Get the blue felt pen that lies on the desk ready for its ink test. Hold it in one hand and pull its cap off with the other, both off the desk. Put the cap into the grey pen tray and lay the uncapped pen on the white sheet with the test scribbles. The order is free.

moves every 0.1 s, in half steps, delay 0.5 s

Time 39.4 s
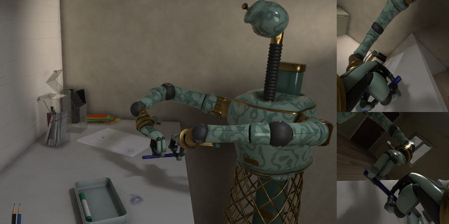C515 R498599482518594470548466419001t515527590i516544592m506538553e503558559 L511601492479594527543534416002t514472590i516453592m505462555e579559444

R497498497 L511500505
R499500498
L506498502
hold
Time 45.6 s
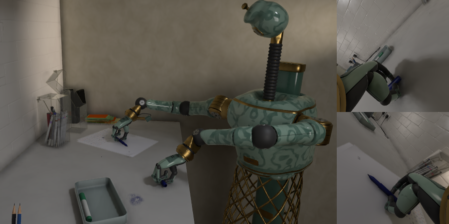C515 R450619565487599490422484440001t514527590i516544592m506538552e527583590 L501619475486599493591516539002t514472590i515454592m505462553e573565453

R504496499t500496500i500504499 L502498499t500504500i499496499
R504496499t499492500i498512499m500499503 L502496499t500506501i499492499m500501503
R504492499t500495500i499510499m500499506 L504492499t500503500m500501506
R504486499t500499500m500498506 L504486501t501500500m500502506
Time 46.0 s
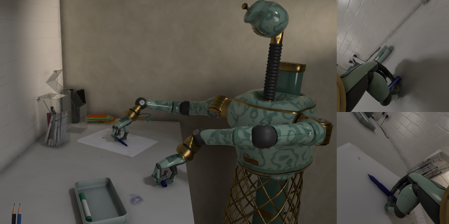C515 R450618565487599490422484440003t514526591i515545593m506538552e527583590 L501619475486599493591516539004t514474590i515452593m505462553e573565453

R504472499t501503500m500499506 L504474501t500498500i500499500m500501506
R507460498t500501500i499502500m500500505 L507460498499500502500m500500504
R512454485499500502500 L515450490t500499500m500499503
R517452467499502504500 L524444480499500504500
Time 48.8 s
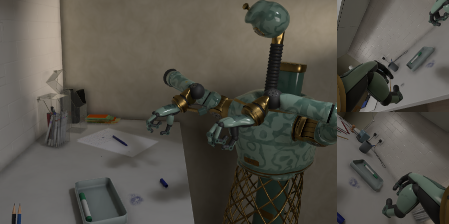C515 R497578480471595488414469461015t514520591i514559592m506536562e508539547 L537570436469594486586534538010t514477591i515444591m505464562e621545427

hold
hold
hold
hold
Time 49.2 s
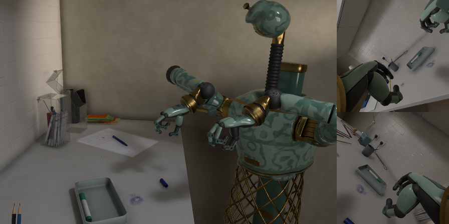C515 R501576474471595488413469462015t514520591i514559592m506536562e510537540 L537570436469594486586534538010t514477591i515444591m505464562e621545427

R501500502
R499500504
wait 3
R502504501 L502502501e495512497
R502512501e499516498 L500512500e495520497
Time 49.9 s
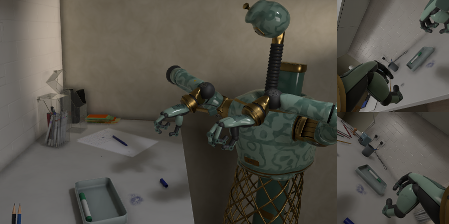C515 R501576475471595488413469462015t514520591i514559592m506536562e510537540 L537570436469594486586534538010t514477591i515444591m505464562e621545427

R502526501e499528498 L499526502e496530499
R501538502e499540498 L501538502e498540499
R501548502e497546497 L501548502e499548498
R502552501e497546495 L501552502e499548498
R502548501e497546495 L502548501e501546498
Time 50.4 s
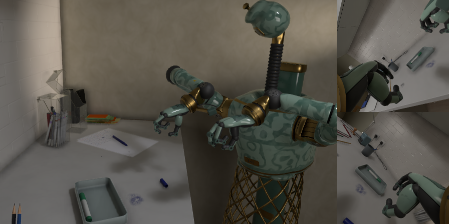C515 R501577475471595488413469462015t514520591i514559592m506536562e510538540 L537570436469594486586534538010t514477591i515444591m505464562e621547426

R501542502e499544498 L502542501e500544500
R501540502e500542500 L503540503e498542499
R504538501e501542498 L503538503e498542499
R502540501e499544498 L502540501e498544499
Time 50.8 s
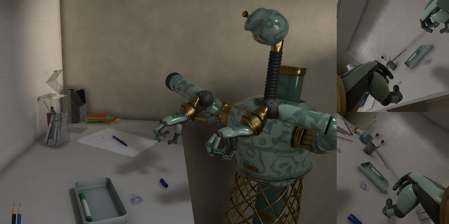C515 R501586475471595488413469462015t514520591i514559592m506536562e509547540 L537580436469594486586534538010t514477591i515444591m505464562e620556426

R501542502e499544498 L500542500e498544499
R501542502e499544498 L501542502e498544499
R502540501e499544498 L501540502e498544499
R502538501e501542498 L502538501e498542499
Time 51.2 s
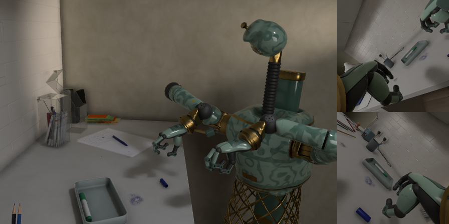C515 R501596475471595488413469462015t514520591i514559592m506536562e509557540 L537589436469594486586534538010t514477591i515444591m505464562e621565426

R502528501e502538501 L502528501e498538501
R501514502e502524501 L501514502
L501504502
hold
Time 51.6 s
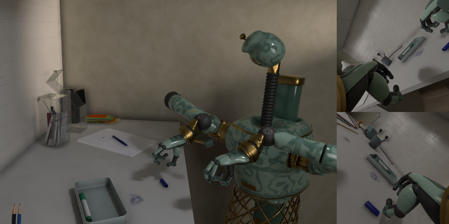C515 R501604475471595488413469462015t514520591i514559592m506536562e509564540 L537597436469594486586534538010t514477591i515444591m505464562e621572426

hold
hold
R502508499502500492500
R504514499506500485500
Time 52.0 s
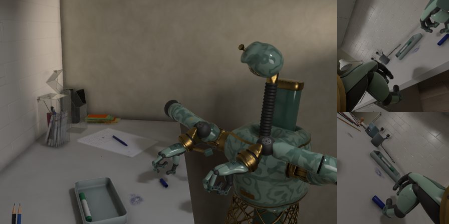C515 R501610475471595488413469462015t514520591i514559592m506536562e510571540 L537603436469594486586534538010t514477591i515444591m505464562e621579426

R504520499508498479500
R505524497509498475500
R504526499507500481500
R504526499505500489500
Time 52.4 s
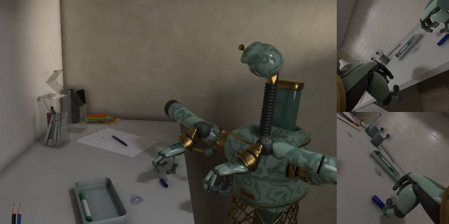C515 R501610475472595488413469462015t514520591i514559592m506536562e509571540 L537603436469594486586534538010t514477591i515444591m505464562e621579426

R502524501
R502522501
R501514502
R501506502
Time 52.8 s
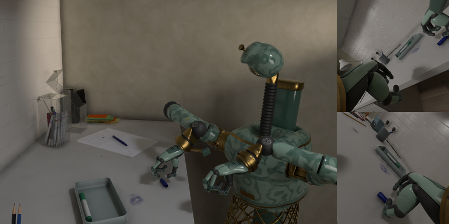C515 R502614474486599493410484460015t514520591i514559592m506536562e509573540 L537603436469594486586534538010t514477591i515444591m505464562e621579426

hold
hold
R499500502t501503501i501496500
R499498502t501504501i501495500
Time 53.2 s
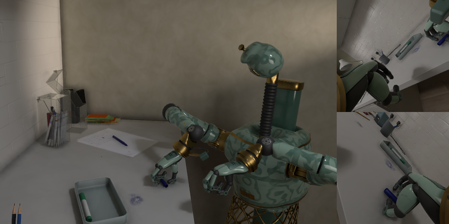C515 R502620474491599496409490460015t514520590i514559592m506536562e508575539 L537603436469594486586534538010t514477591i515444591m505464562e621579426

hold
Rt500503500i500495500
R502498501i500495500
Rt500502500i500495500
Rt500502500i501495500
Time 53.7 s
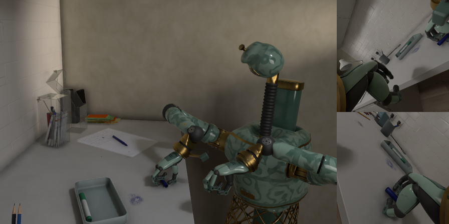C515 R502620474491599496409490460013t514522590i515557592m506536562e508575539 L537604436469594486586534538010t514477591i515444591m505464562e620579426

Rt500503500i501495500
Rt500501500i500499500
Rt500500499i500498499
Rt500503498i500496497m500500498
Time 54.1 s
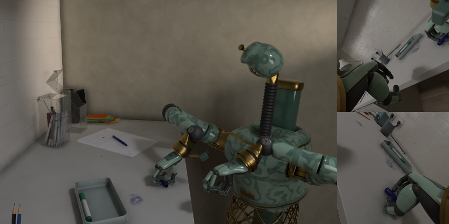C515 R502619474491599496409490460006t515525591i515551592m506536562e508574539 L537604436469594486586534538010t514477591i515444591m505464562e621579426

Rt501505497i501494496m500500497
R501496502
R501492502t501506498i501494498m500500497
R500484500499500504500m500500497
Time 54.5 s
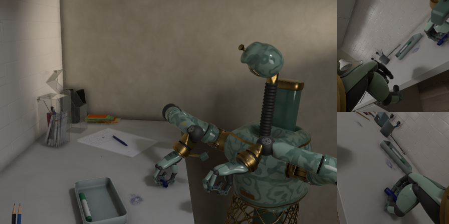C515 R502619474491599496409490460003t515527591i515549592m506536562e508574539 L537603436469594486586534538010t514477591i515444591m505464562e621579426

R498478499498500506500
R496470499495500511500i501494497m500500497
R492464498492500514500
R492464498491500516500
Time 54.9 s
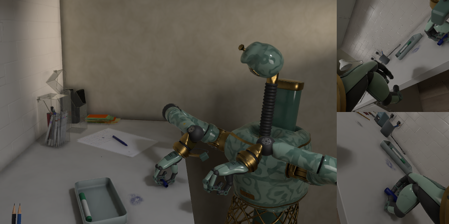C515 R502619474491599496409490460002t515527590i515547591m506536559e508574539 L537604436469594486586534538010t514477591i515444591m505464562e621579426

R492468498493500517500m500500498
R494478498494500513500
R498486499495500509500
R500492500
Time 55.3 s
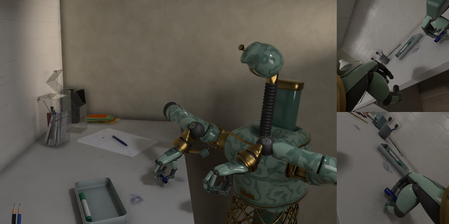C515 R501613474485599493410483460002t515527590i515547592m506537556e509572540 L537604436469594486586534538010t514477591i515444591m505464562e621579426

Rm500501499
hold
hold
R486500496495502497500
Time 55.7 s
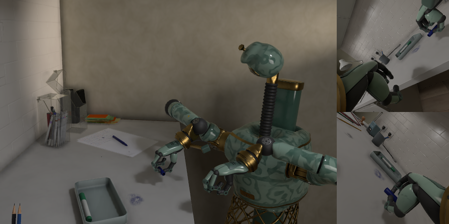C515 R499607473474596488412472461002t515527590i515547592m506537554e510570540 L537604436469594486586534538010t514477591i515444591m505464562e621579426

R467498491488502492500
R448496484478502488500
R435492480473502484500
R429492479471504484500
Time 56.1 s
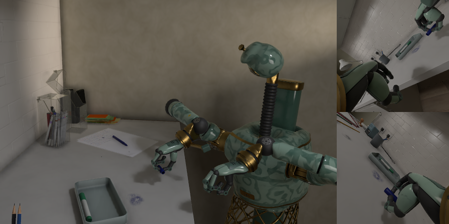C515 R499606473473596488413471461002t515527590i515547592m506538553e510570540 L537604436469594486586534538010t514477591i515444591m505464562e621579426

R425492478469504483500
R425492478469504483500e491518502
R426492476467504485500e495510497
R426492476467504485500e493510486
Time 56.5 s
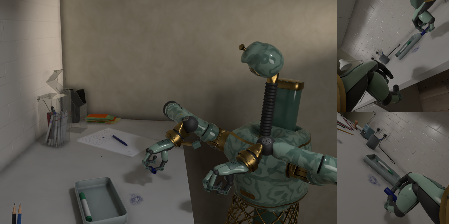C515 R489605469482595475409474467002t515527590i515547592m506538553e507574544 L537604436469594486586534538010t514477591i515444591m505464562e621579426

R426494476469504483500e494514476
R426494476469504483500e495518465
R430498477469504485500e494522459
R443508481474502489500e494524459
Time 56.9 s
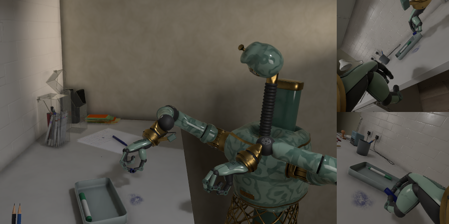C515 R472604463493589454405480475002t515527590i515547592m506538553e506578545 L537603436469594486586534538010t514477591i515444591m505464562e621579426

R459522485481502493500e496522462
R475536491489502495500e499518475
R490544497494502498500e498512485
R500538500e500506492
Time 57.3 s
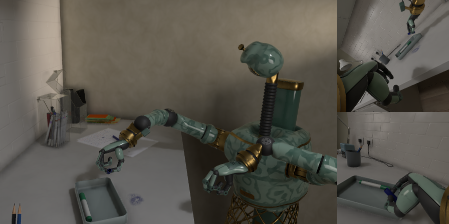C515 R458603458502578438403487480002t515527590i515547592m506538553e505580541 L537604436469594486586534538010t514477591i515444591m505464562e621579426

R504526501
R506514502
R506508502
hold
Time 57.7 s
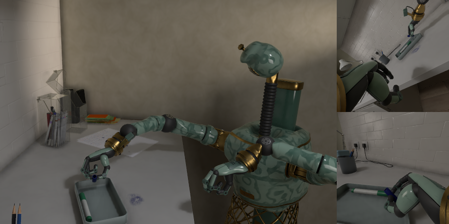C515 R449608454506570429402490483002t515527590i515547592m506538553e504584535 L537604436469594486586534538010t514477591i515444591m505464562e621579426

hold
hold
hold
hold
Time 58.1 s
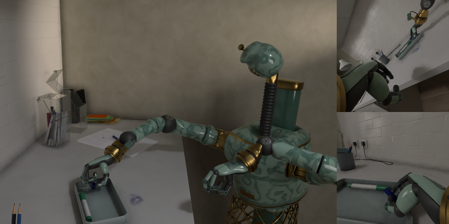C515 R449614454505570428402490483002t515527590i515547592m506538553e504585535 L537603436469594486586534538010t514477591i515444591m505464562e621579426

R508498500
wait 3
Rt500503499i501497498
Rt501500500i500499500
Rt500498500i500502500
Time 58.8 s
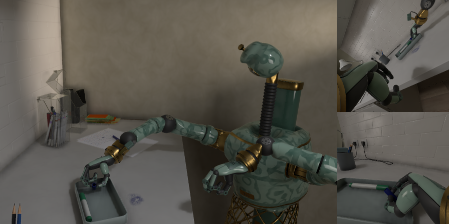C515 R450614454505570428402490483002t515527590i515547592m506538553e504585535 L537604436469594486586534538010t514477591i515444591m505464562e621579426

Rt500497500i500503500
Rt499496501i499504500
Rt499494500i499508500m500499502
Rt499497500m500500505
Rm500500505
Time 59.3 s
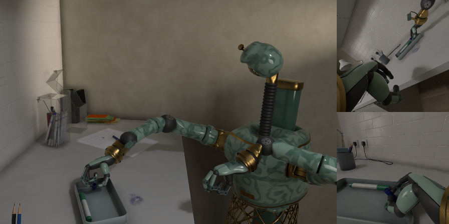C515 R450614454505570429402490483004t515526591i515548592m506538553e504585535 L537604436469594486586534538010t514477591i515444591m505464562e621579426

Rt500501500m500500505
Rm500500505
hold
hold
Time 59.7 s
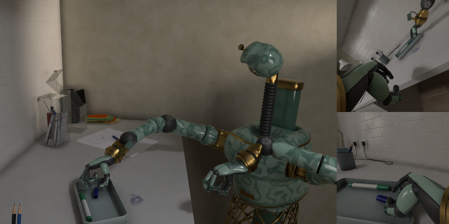C515 R450614454505570429402490483011t514522591i515554592m506537554e504585535 L537604436469594486586534538010t514477591i515444591m505464562e621579426

R506496502m500500501
hold
R504494501
R504490501
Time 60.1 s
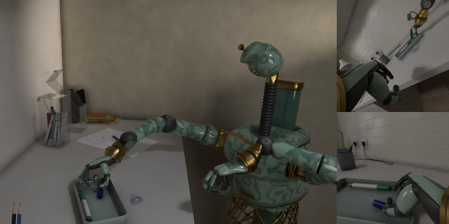C515 R450614454505570429402490483012t514522591i514557592m506537560e504585535 L537604436469594486586534538010t514477591i515444591m505464562e621579426

R506480502
R506468502
R509456506503500503500
R512446516509502505500
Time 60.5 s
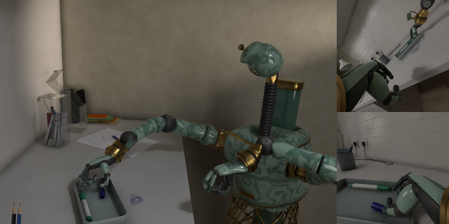C515 R450613454505570429402490483012t514522591i514557592m506537562e504585535 L537604436469594486586534538010t514477591i515444591m505464562e621579426

R522444527518502509500
R529446537525502515500
R532452544527504516500e512470524
R528458543525504513500e507482521
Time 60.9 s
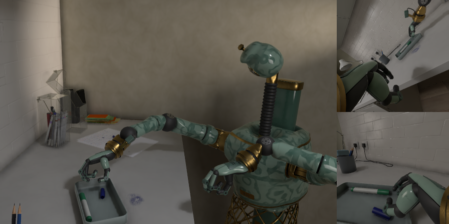C515 R450607455505570429402490483012t514522591i514557592m506537562e505582535 L537604436469594486586534538010t514477591i515444591m505464562e621579426

R522468533520502512500e505488512
R516482519512500508500
R509492506507500504500
hold
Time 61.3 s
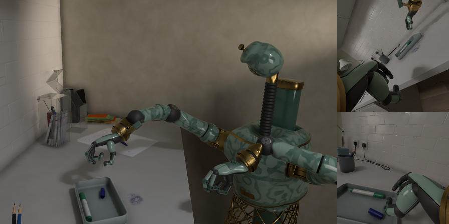C515 R455595462496581442403483483012t514522591i514557592m506537562e508574540 L537603436469594486586534538010t514477591i515444591m505464562e621579426

hold
hold
hold
hold
